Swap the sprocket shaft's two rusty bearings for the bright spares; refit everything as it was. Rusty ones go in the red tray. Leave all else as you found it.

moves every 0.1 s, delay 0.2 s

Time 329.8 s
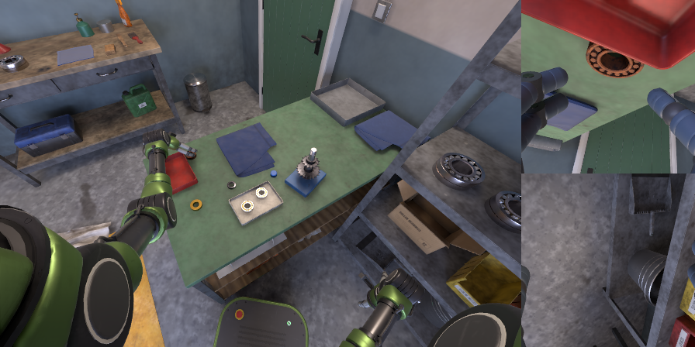C554 R608729278532591528569458558126t500425646i512574647m488574647e538653217 L412691425543582538424511564064t500541645i512460646m488460646e428631310

L500512498
L500517498
L500518499
L500516499
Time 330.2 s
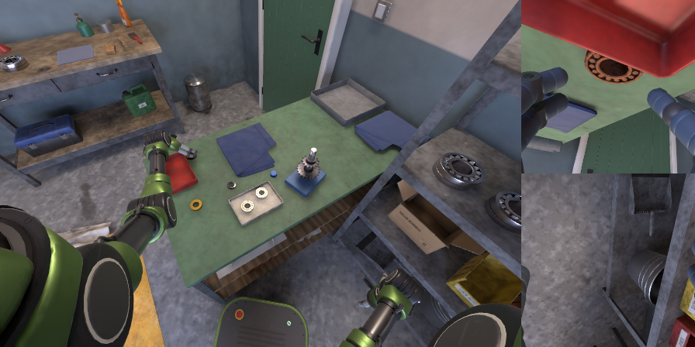C554 R608729278532591528569458558126t500425646i512574647m488574647e538653218 L412694424544582538424511564064t500541645i512460646m488460646e427631311

L500513499
hold
hold
hold
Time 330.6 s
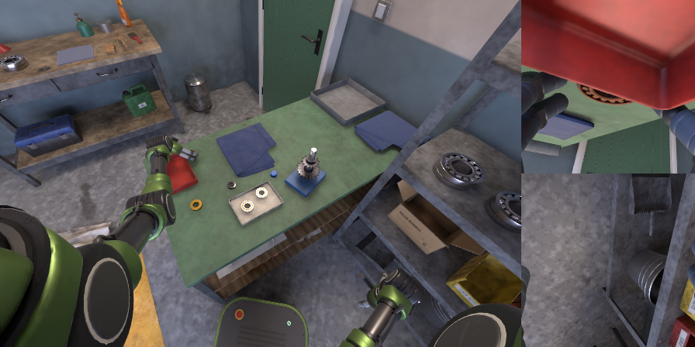C554 R608729278532591528569458558126t500425646i512574647m488574647e538653218 L412699424544582538424511564064t500541645i512460646m488460646e427630312

Lt500501500
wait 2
L501490499
L501482499
L501475499
L501475498
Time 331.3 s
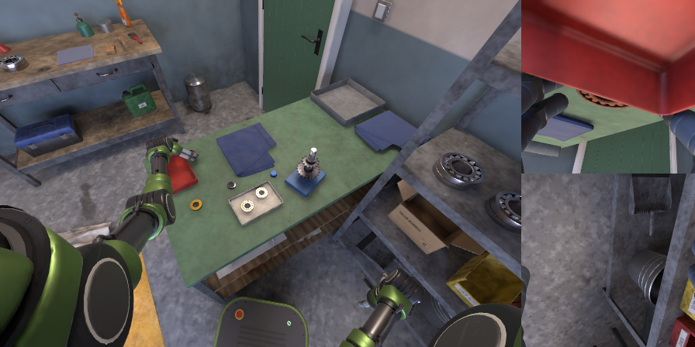C554 R608729278532591528569458558126t500425646i512574647m488574647e538653218 L412698425543582538424511564064t500542645i512460646m488460646e427630311

L501482499
L500489499
hold
hold
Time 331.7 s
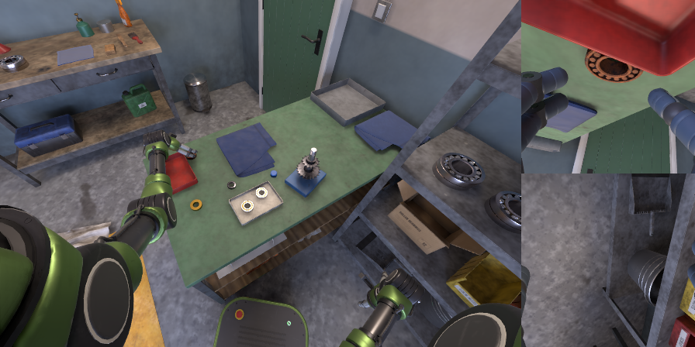C554 R608729278532591528569458558126t500425646i512574647m488574647e538653218 L412691424543582538424511564065t500542645i512460646m488460646e427632310

hold
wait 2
L501506499
L501513500
L501518500
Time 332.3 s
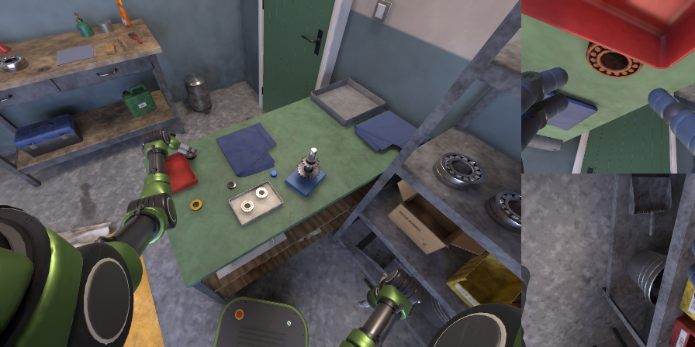C554 R608729278532591528569458558126t500425646i512574647m488574647e538653218 L412691424543582538424511564065t500542645i512460646m488460646e427631310

L501518499
L501516499
L501513498
hold
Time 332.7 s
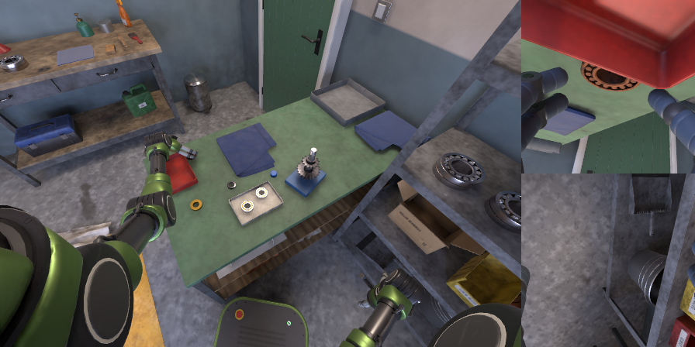C554 R608729278532591528569458558126t500425646i512574647m488574647e538653217 L412696425544582538424511564065t500542645i512460646m488460646e427630312

hold
hold
hold
L500491499
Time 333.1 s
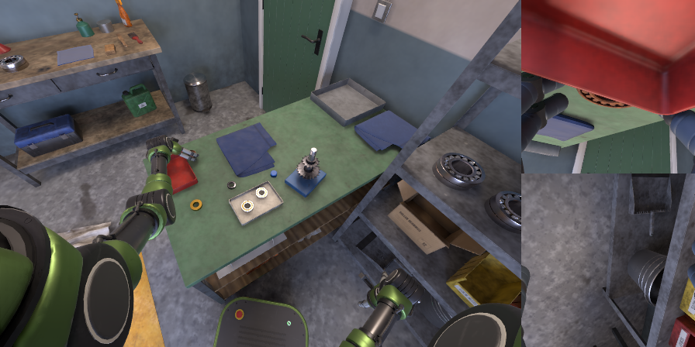C554 R608729278532591528569458558126t500425646i512574647m488574647e538653218 L412699425544582538424511564065t500542645i512460646m488460646e427630312

L500482499
L500475499
L501475499
L501481499
hold
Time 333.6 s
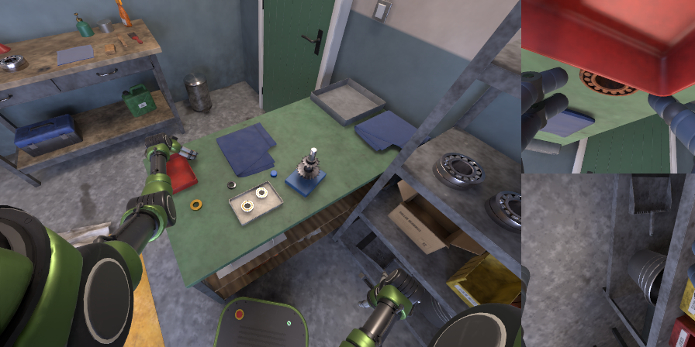C554 R608729278532591528569458558126t500425646i512574647m488574647e538653218 L412693424543582538424511564065t500542645i512460646m488460646e427631311

hold
hold
hold
hold
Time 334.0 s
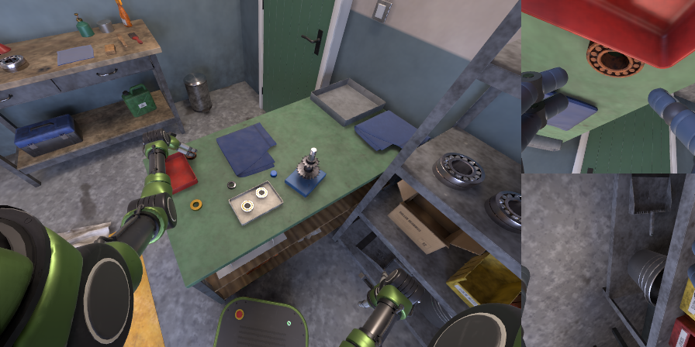C554 R608729278532591528569458558126t500425646i512574647m488574647e538653218 L412690425543582538424511564065t500542645i512460646m488460646e428631310

hold
L500498499
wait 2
L500505499
L500512499
L500518498500501501500
L500519498
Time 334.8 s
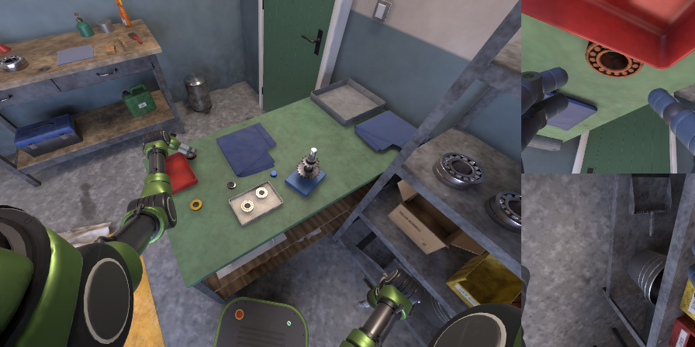C554 R608729278532591528569458558126t500425646i512574647m488574647e538653218 L412693425544582538424511564065t500542645i512460646m488460646e427631311

L500516498
L501513499
hold
L501503499
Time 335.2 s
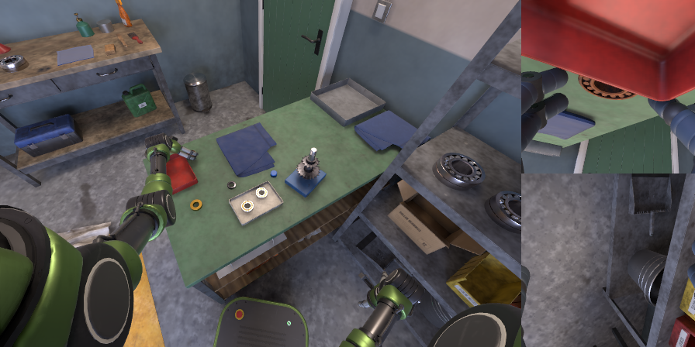C554 R608729278532591528569458558126t500425646i512574647m488574647e538653218 L412698424543582537424511565065t500542645i512460646m488460646e427630312

hold
hold
L500490499
L500481499
L500475499
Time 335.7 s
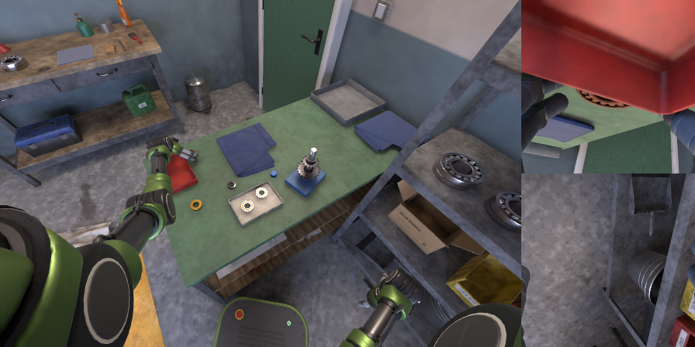C554 R608729278532591528569458558126t500425646i512574647m488574647e538653218 L412699425543582537424510565065t500542645i512460646m488460646e427630312

L501475498
L501482498
hold
hold
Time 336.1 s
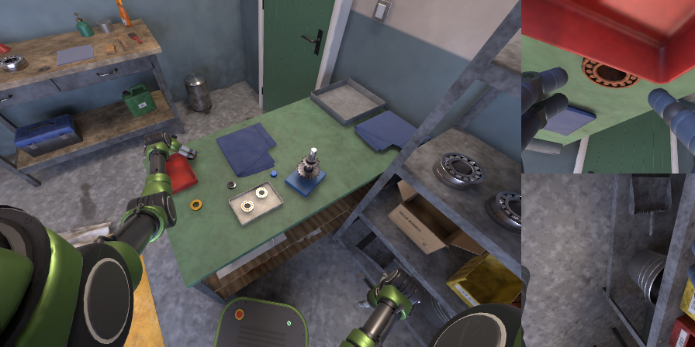C554 R608729278532591528569458558126t500425646i512574647m488574647e538653218 L412692424543582537424510564065t500542645i512460646m488460646e427631310

hold
hold
L500505499
L500512499500499499500
L501517499
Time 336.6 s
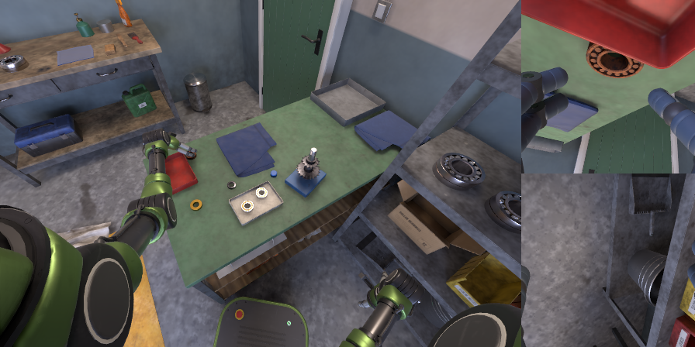C554 R608729278532591528569458558126t500425646i512574647m488574647e538653218 L412691424543582537424510565065t500542645i512460646m488460646e428631310

L501518499
L501516499
L500513499
L500508499
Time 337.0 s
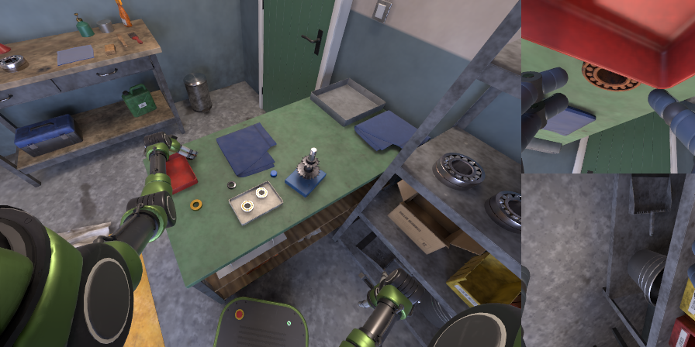C554 R608729278532591528569458558126t500425646i512574647m488574647e538653218 L412696424544582538424511564065t500542645i512460646m488460646e427630312

L500503499
hold
hold
hold
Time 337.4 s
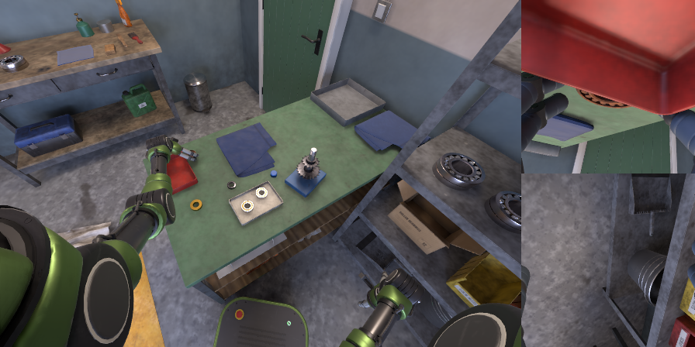C554 R608729278532591528569458558126t500425646i512574647m488574647e538653218 L412699425544582538424511564065t500542645i512460646m488460646e427629312

L501490499
L501481499
L501475499
L501475498
L500482499
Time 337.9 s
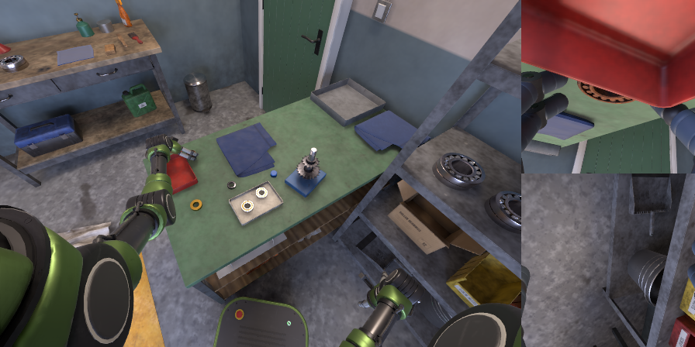C554 R608729278532591528569458558126t500425646i512574647m488574647e538653217 L412695425543582538424511564065t500542645i512460646m488460646e427631311

L500489499
hold
hold
hold
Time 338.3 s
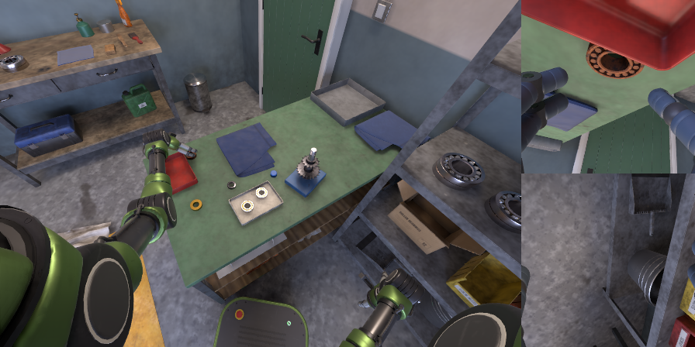C554 R608729278532591528569458558126t500425646i512574647m488574647e538653218 L412690425543582538424511564065t500542645i512460646m488460646e427631310

L501505499
L501512499
L501518499
L500519499
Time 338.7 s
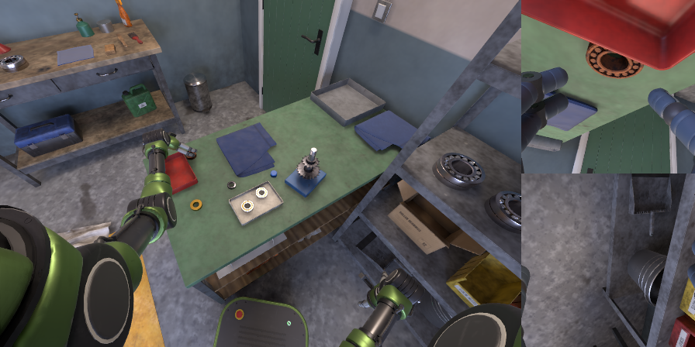C554 R608729278532591528569458558126t500425646i512574647m488574647e538653218 L412692425544582538424511564065t500542645i512460646m488460646e427631311

L500516499501500501500
L500512499
L501507499
L501503499500500500500
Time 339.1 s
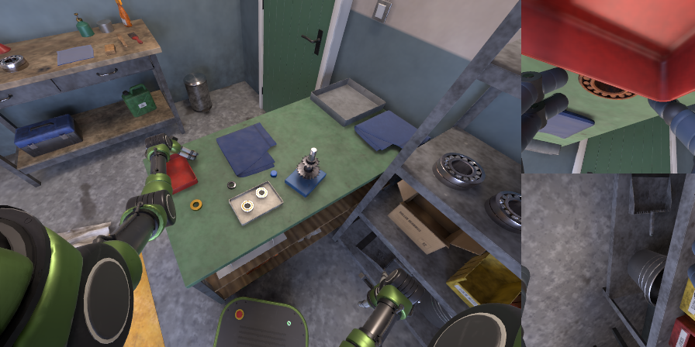C554 R608729278532591528569458558126t500425646i512574647m488574647e538653217 L412698425543582538424510564065t500542645i512460646m488460646e427630312

hold
hold
hold
L500490499
L500481499
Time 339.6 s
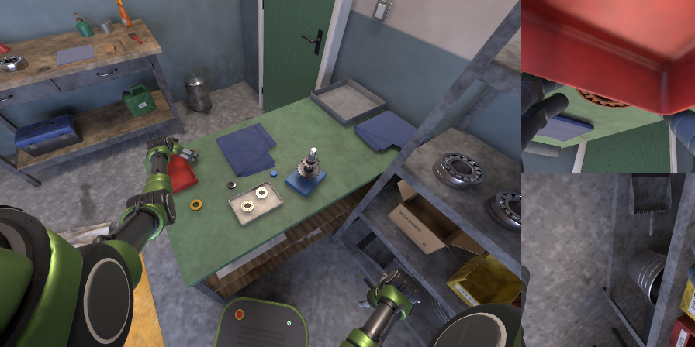C554 R608729278532591528569458558126t500425646i512574647m488574647e538653218 L412699425543582538424511564065t500542645i512460646m488460646e427630312

L500475499
L501475498
L501482498
L501489499
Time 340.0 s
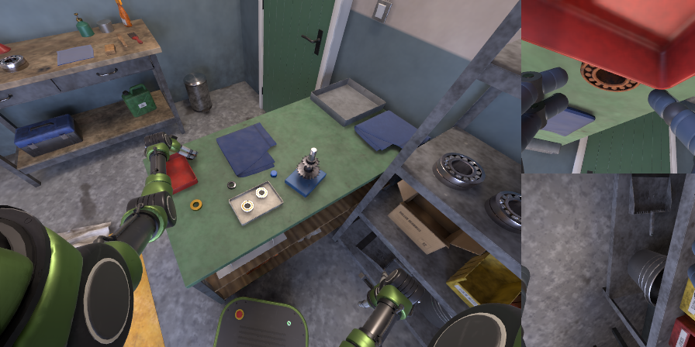C554 R608729278532591528569458558126t500425646i512574647m488574647e538653218 L412692425543582538424511564065t500542645i512460646m488460646e427631311

hold
hold
hold
hold
L500505499
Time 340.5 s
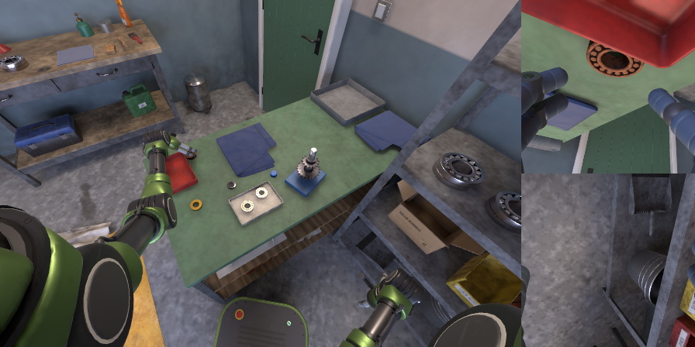C554 R608729278532591528569458558126t500425646i512574647m488574647e538653218 L412690425543582538424511564065t500542645i512460646m488460646e428632310

L500512499
L500518499
L500519499
L500516499
L500513499
